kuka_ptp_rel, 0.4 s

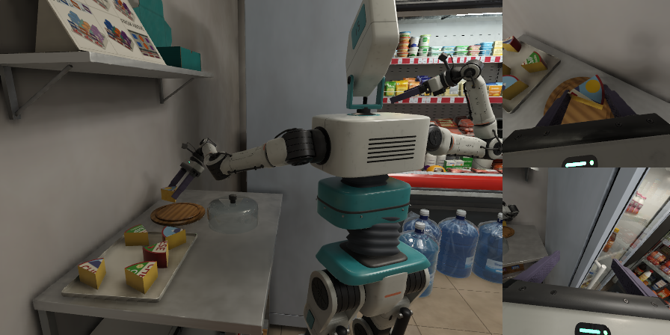R joints -11 76 95 127 -65 96 8, 297 -365 493, 88 32 -36, 40 -89 19, 128. L joints 64 39 -50 52 -163 107 100, 538 588 93, -17 68 -72, 97 24 -1, 79. Torso joints 393. Base. Camera -741 651 525, 92 -31 -25, -32 -95 -1

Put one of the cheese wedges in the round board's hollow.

L: PTP_REL {A1 5.25, A2 -5.62, A3 -3.97, A4 -12.11, A5 0.83, A6 -2.34, A7 2.19}
L: GRIP(76.1)
